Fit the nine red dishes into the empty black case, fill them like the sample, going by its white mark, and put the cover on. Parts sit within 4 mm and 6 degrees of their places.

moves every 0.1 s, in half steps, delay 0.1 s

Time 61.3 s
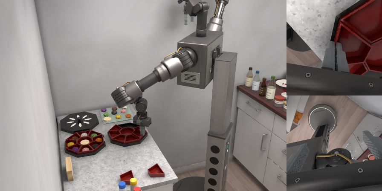C525 R578600772500600500547500588110e641545790 L492758657500600500411500545002e469663606

L500514500
hold
hold
hold
L500502500500500500513
hold
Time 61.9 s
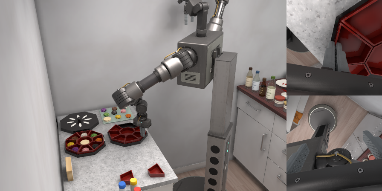C525 R578600772500600500547500588110e641545790 L492760658500600500411500545002e469665606

hold
hold
hold
hold
L500480500
L501462496500502500500
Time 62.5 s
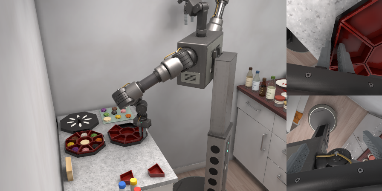C525 R578600772500600500547500588110e641545790 L492760658500600500411500545015e470665606

L508458475500518500500
L518466449500538500500
L527480417500558500500
L533496396500574500500
L534504389501584498500
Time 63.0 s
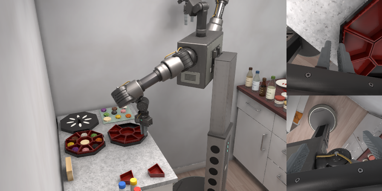C525 R578600772500600500547500588110e641545790 L495752648500600500425500566015e471659596

L534504391501588498500e563460391
L533502396500590500500e564452399
L532502403500590500500
L532502403500590500500
L530502402502590501500
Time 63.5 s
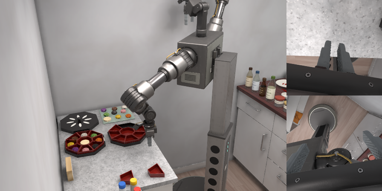C525 R578600771500600500547500588110e641545790 L504753619500600500495500600015e488649568

L531502400502590501500
L533502396500590500500
L532504393500588500500
L534504391501584498500
L530502402502568501500
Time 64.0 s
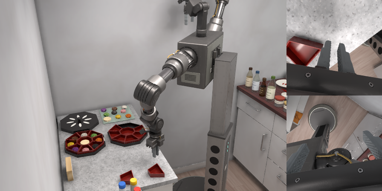C525 R578600771500600500547500588110e641545790 L513754591500600499570500572015e504633552

L523500422502548501500
L515500452500528500500
L507500480500512500500
hold
hold
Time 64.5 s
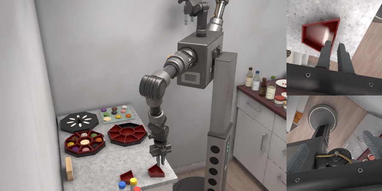C525 R578600771500600500547500588110e641545790 L518754574500600500592500539015e509626549

L500500503
hold
hold
L500502503
hold
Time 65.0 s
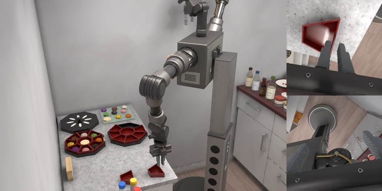C525 R578600772500600500547500588110e641545790 L518754574500600500592500539015e509626549

hold
L500502500
L500514500
L498526499
L498534499
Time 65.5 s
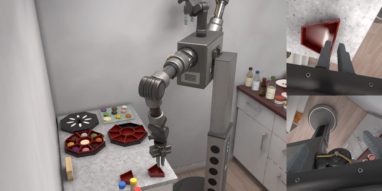C525 R578600772500600500547500588110e641545790 L518756574500600500592500539015e509627550

L500532497
L500520500
hold
hold
hold
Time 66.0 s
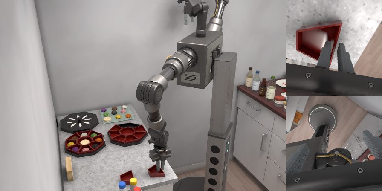C525 R577600772500600500547500588110e641545790 L518762574500600500592500539015e506633551

hold
hold
L498500499
hold
hold
hold
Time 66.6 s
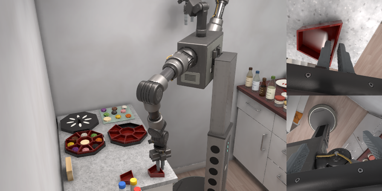C525 R578600772500600500547500588110e641545790 L518762574500600500592500539015e506633551

L500500500500500500485
hold
hold
hold
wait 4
L500472500
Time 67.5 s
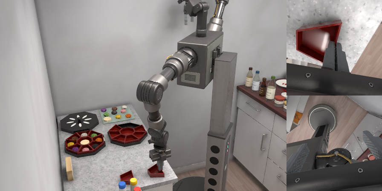C525 R578600772500600500547500588110e641545790 L518762574500600500592500539002e506633551

L499446504
L492432530500496500500
L483436562500490500500
L473460588498486499500
L466488606500486497500
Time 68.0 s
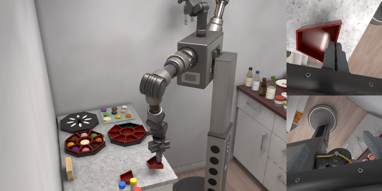C525 R578600771500600500547500588110e641545790 L516749580500600500590500543002e510623549

L462504613501484498500
L461506615500482500500
L463504616500480500500e422582565
L467502614500480500500
L465500616499480502500
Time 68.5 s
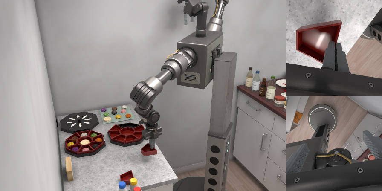C525 R577600771500600500547500588110e641545790 L506748610501600501583499556002e496640559

L467502614497478500500
L464502614498478499500
L462504613498478499500
L464504614500478500500e436530628
L467502614499478502500e439514630
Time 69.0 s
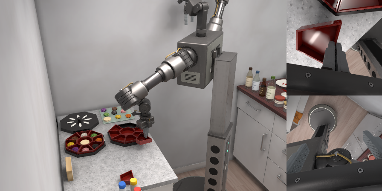C525 R578600772500600500547500588110e641545791 L497749640501600500570499571002e475657587

L467502614499480502500e448500630
L467502614500480500500e457488625
L467500614500480500500e468484618
L465500613500482500500e481492610
L465502613502484501500e492498604
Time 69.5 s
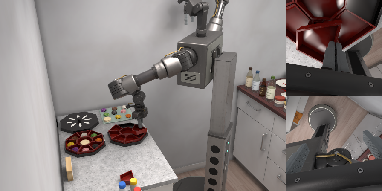C525 R578600772500600500547500588110e641545790 L487749671500600500555500583002e462656621

L468502607502486501500
L472500590500490500500
L481500568500492500500
L490500536
hold
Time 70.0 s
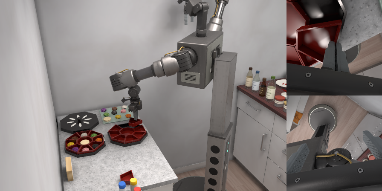C525 R578600772500600500547500588110e641545790 L479750697501600499545500589002e462656645

hold
L500500497
hold
hold
L502516501
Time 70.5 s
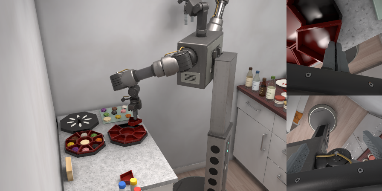C525 R578600771500600500547500588110e641545790 L479750698500600500545500590002e462656646

L500530500
L498528496
L497516495
L497516495
L500518497
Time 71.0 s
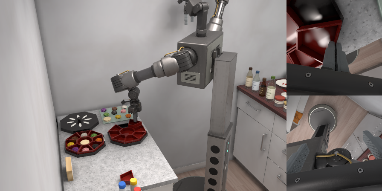C525 R578600772500600500547500588110e641545790 L478755698500600500545500589002e463660646

L500522500
L500522500
L500514500
hold
hold
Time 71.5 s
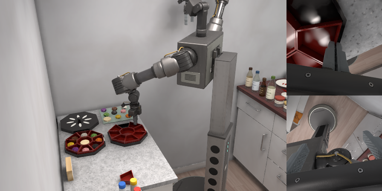C525 R578600772500600500547500588110e641545790 L478760697500600500545500589002e464663646

hold
L500500500500500500513
hold
hold
hold
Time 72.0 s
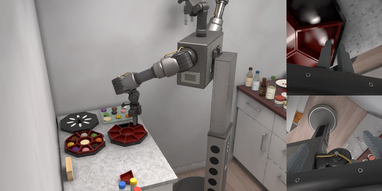C525 R578600772500600500547500588110e641545790 L478760698500600500545500589015e464663646

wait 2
L500482500
L501462496
L501456472500504500500
L499464441500510500500
L498480405500514500500
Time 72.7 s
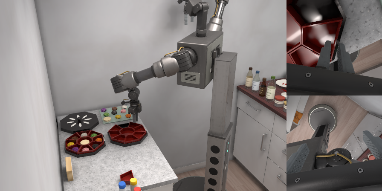C525 R578600772500600500547500588110e641545790 L478754695500600500546500589015e462659643

L500496381500518500500
L502502369498520499500
L503504372500522497500e514480377
L503504372501524498500e524474375
L503502375500524500500e534476376
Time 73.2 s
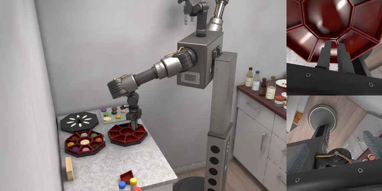C525 R577600771500600500547500588110e641545790 L478752665500600500560500580015e463654614

L503502375500526500500e544474377
L501502374500526500500
L501502371500526500500
L503502372500528500500
L501502374500528500500
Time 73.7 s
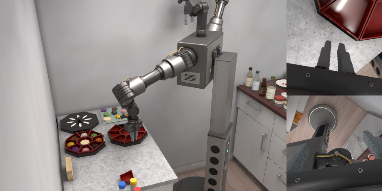C525 R578600772500600500547500588110e641545790 L479752631500600500577500564015e475647581

L501504374500526500500
L500502375500526500500
L501502374500526500500
L503502372500524500500
L503502372500522500500
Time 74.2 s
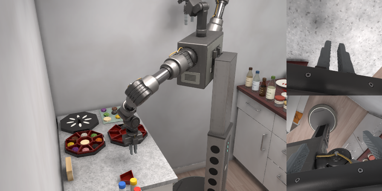C525 R578600772500600500547500588110e641545790 L479753597500600500590500543015e494637559

L501502374500520500500
L500502378502518501500
L500502397500514500500
L500502423499510502500
L501500459499506502500
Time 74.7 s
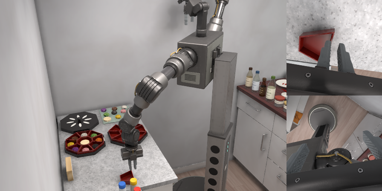C525 R578600771500600500547500588110e641545790 L480754565501600500596499527015e506629551

hold
hold
L499500502
L499502502
L499514502
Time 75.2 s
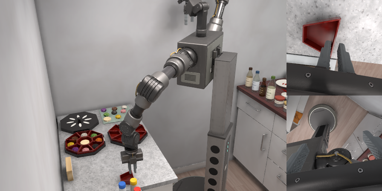C525 R578600772500600500547500588110e641545790 L480754560500600500597500524015e507628551

L502528501
L502536501
L500534503
L500518500
hold
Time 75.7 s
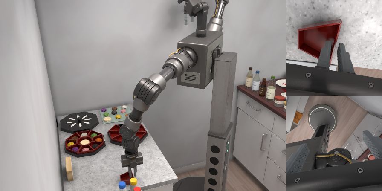C525 R578600772500600500547500588110e641545790 L480761560500600500597500524015e503633553

hold
L502500501
L500500500500500500485
hold
hold
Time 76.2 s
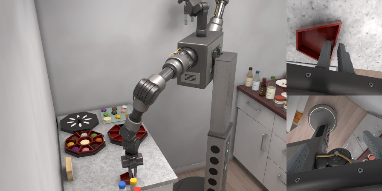C525 R578600772500600500547500588110e641545790 L480762560500600500597500524011e502634553

hold
hold
hold
L500474500
L499446507500498500500
L495432530500490500500
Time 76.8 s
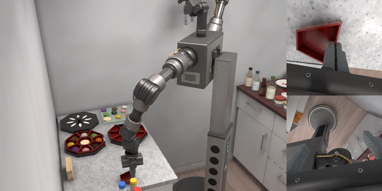C525 R577600772500600500547500588110e641545790 L480760560500600500597500524002e504632553

L491436562500480500500
L485462590500474500500
L479488609501468498500
L477502618500464497500
L478504619498462499500
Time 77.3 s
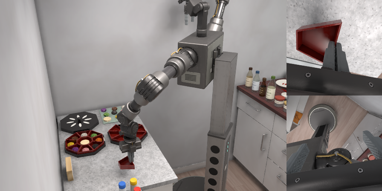C525 R578600772499600500547500588110e641545790 L477747578500600500591500542002e505629552

L480504618500460500500e432532547
L480502618502458501500
L480498618500458500500
L482502617500456500500
L480502618500454500500
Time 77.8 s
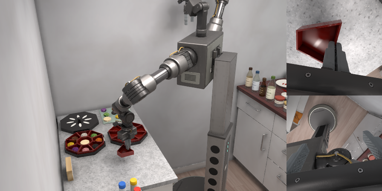C525 R578600771500600500547500588110e641545790 L471748609500600500569500572002e487638565

L480502618500454500500
L478502616500454500500
L480502618500454500500
L481502619500454500500
L481502619500454500500e455522609
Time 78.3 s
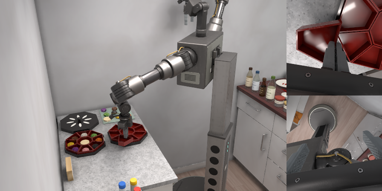C525 R577600771500600500547500588110e641545790 L466749640500600500533500594002e471647589

L480502618500456500500
L481502616500458500500
L481502616500460500500
L478500616499464502500
L480500618499466502500
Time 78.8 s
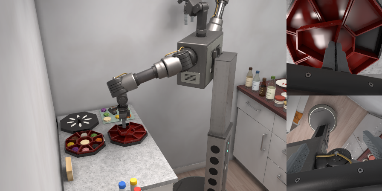C525 R578600772500600500547500588110e641545790 L460749672500600500494500600002e461653618

L481500613502470501500
L485500593502476501500
L489500567500484500500
L494500537
L498500511502498501500
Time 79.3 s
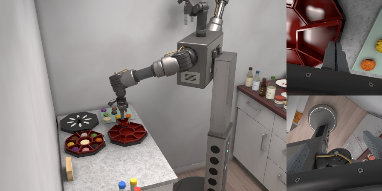C525 R578600772500600500547500588110e641545790 L456750699500600500469500595002e461656644

hold
hold
hold
hold
hold
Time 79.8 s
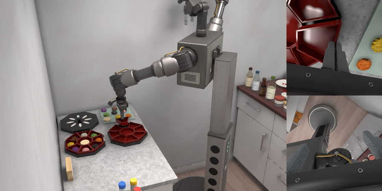C525 R578600771500600500547500588110e641545791 L455750700500600500468499595002e462656645

hold
hold
L501516498
L501530498
L501528496
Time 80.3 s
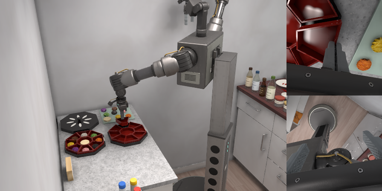C525 R578600772500600500547500588110e641545791 L455751700500600500468500595002e462657645

L501518496
L501516496
L503518497
L501520498
L500522500
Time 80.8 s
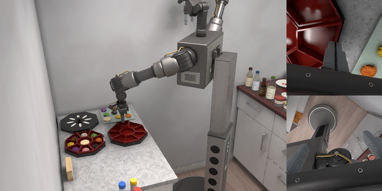C525 R578600772500600500547500588110e641545791 L456757699500600500468500595002e463660646

L500516500
hold
hold
L502500501500500500513
hold
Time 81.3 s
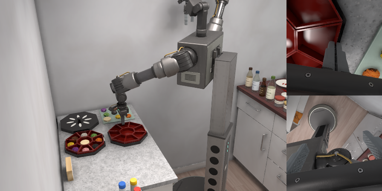C525 R578600772500600500547500588110e641545791 L456760699500600500468500595002e464662646

hold
hold
L500500500
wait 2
L500480500500500500537e493482499
L500462503500502500500
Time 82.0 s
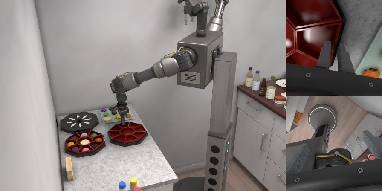C525 R578600772500600500547500588110e641545791 L456760699500600500468500595015e464662646

L503458521500512500500
L510466546498528499500
L515482577498546499500
L515498598500558500500
L517506608500562500500
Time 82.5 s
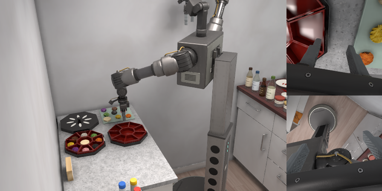C525 R578600771500600500547500588110e641545791 L458752709500600500488500599052e463656655

L516506604499558502500
L513504586502544501500
L511502560502528501500
L505500531502514501500
hold
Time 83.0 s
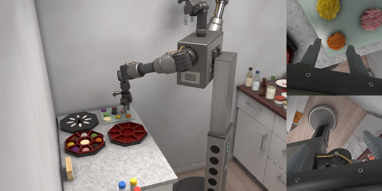C525 R578600772500600500547500588110e641545791 L461753733500600500532500595052e473655681

hold
hold
L500500500500500500500
hold
L501510498
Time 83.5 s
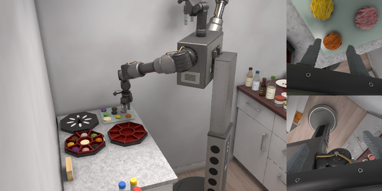C525 R577600772500600500547500588110e641545791 L461753734500600500534500594052e474655682

L501526496
L501540496
L500542497
L498532499
L500516500
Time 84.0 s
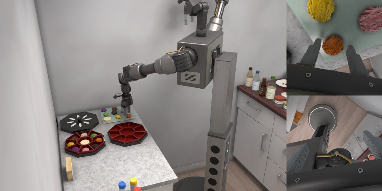C525 R578600772500600500547500588110e641545791 L462760733500600500534500594052e477659684

hold
hold
hold
L498500499500500500487
hold
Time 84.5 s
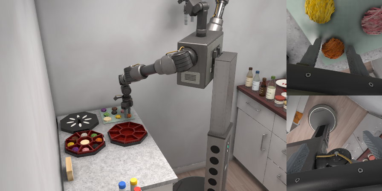C525 R578600772500600500547500588110e641545791 L462763733500600500534500594052e478661684

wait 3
L500498500500500500496
hold
L500500500
hold
L501484498
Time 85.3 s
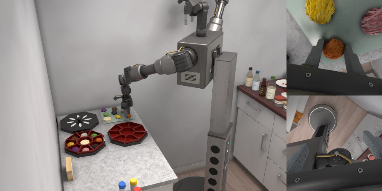C525 R578600772500600500547500588110e641545791 L461762733500600500534500594042e478661684

L501458498
L508446475500502500500
L527454436498506499500
L540472405498510499500
L546490389500510497500e454492394
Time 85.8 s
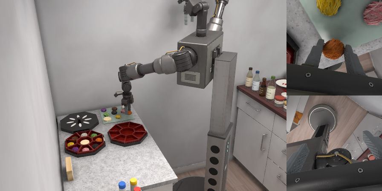C525 R578600772500600500547500588110e641545791 L464753728499600500536500593042e470655674

L550502382500512497500
L552506383498512499500
L552506386498512499500
L552506386498510499500
L545504396500510500500
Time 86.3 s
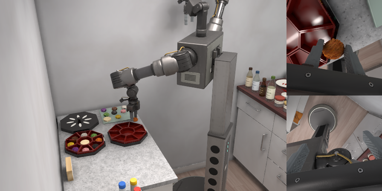C525 R578600772500600500547500588110e641545791 L477753698499600500546500589042e461655646

L537504415
L523504446500504497500
L510502477
hold
hold
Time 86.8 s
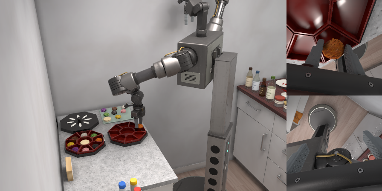C525 R578600771500600500547500588110e641545791 L485753679500600500551500586042e461657630

hold
L500512500
L498524499
L500530500
L500530500
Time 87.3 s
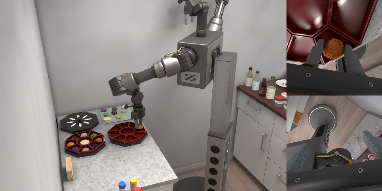C525 R578600772500600500547500588110e641545791 L485756679500600500551500586042e462658630

L500526500
L500522500
L502512501
hold
hold
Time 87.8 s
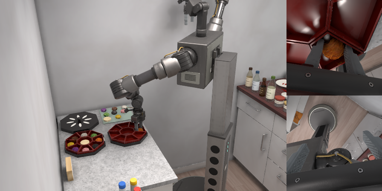C525 R578600772500600500547500588110e641545791 L485762679500600500551500586042e463662631

hold
L500500500499500502510
L500500500499500502503
hold
hold
